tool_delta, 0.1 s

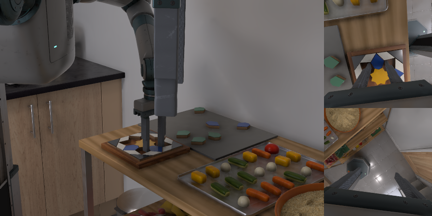R 12 156 549, 0 100 0, -10 0 -100, 128. L -23 595 1394, 0 100 0, -77 0 -64, 51. Base. Camera 1487, 0 32 95, 100 -1 0

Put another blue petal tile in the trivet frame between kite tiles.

R500500500 L500501498500500500510 B500500500
